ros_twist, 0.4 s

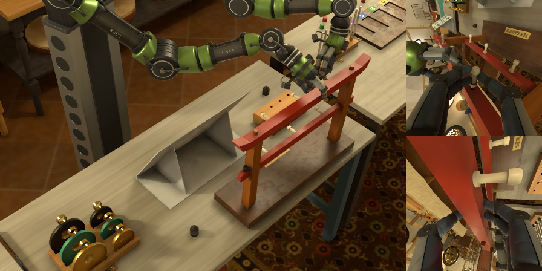R 739 136 367, 46 29 -84, -86 39 -34, 31, tips 0 -25 145, 12 23 146, -12 23 146. L 707 232 364, 4 -86 -51, 15 51 -85, 5, tips 0 12 145, 12 -11 147, -12 -10 147. Base. Camera 1161 -1202 1587, -37 58 -72, 84 54 1

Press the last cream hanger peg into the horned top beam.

right_twist: {linear: {x: 0.000, y: 0.000, z: 0.000}, angular: {x: 0.00, y: 0.00, z: 0.00}}
right_gripper: {position: 0.016}
right_thumb: {thumb_x: 0.000, thumb_y: 0.000, thumb_z: 0.000}
right_index: {index_x: 0.000, index_y: 0.000, index_z: 0.000}
right_middle: {middle_x: 0.000, middle_y: 0.000, middle_z: 0.000}
left_twist: {linear: {x: 0.019, y: -0.006, z: 0.000}, angular: {x: 0.00, y: 0.00, z: 0.00}}
left_gripper: {position: 0.000}
left_thumb: {thumb_x: 0.000, thumb_y: 0.000, thumb_z: 0.000}
left_index: {index_x: 0.000, index_y: 0.000, index_z: 0.000}
left_middle: {middle_x: 0.000, middle_y: 0.000, middle_z: 0.000}
cmd_vel: {linear: {x: 0.000, y: 0.000}, angular: {z: 0.000}}
